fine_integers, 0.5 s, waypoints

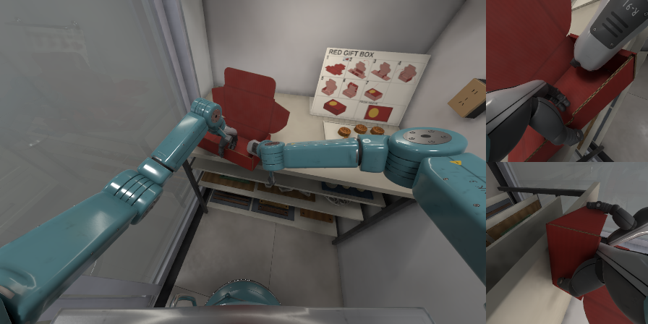R 626 -89 832, 63 -50 -60, 53 84 -14, 5, tips 17 40 123, 21 60 125, 5 59 124. L 621 64 825, -15 14 -98, -83 52 20, 52, tips 15 -13 124, 20 -82 125, 5 -79 125. Base. Head 0 50. Camera 164 0 1304, 64 0 -77, 0 -100 0
62590,-8944,83180,5465,21902,-4651,468,1714,4006,12260,2054,6013,12487,474,5934,12445,62135,6449,82475,14741,-26896,-3023,5246,1513,-1303,12434,2025,-8180,12539,459,-7918,12521,0,0,0,-13,8805

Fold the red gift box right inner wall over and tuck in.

62967,-9366,81097,5125,21760,-5024,0,1660,5180,11769,2036,4989,12077,470,5492,12230,62237,6348,81687,14629,-26760,-3337,5111,1477,-1421,12436,2136,-8148,12576,457,-7929,12520,7,-1,0,-13,8805
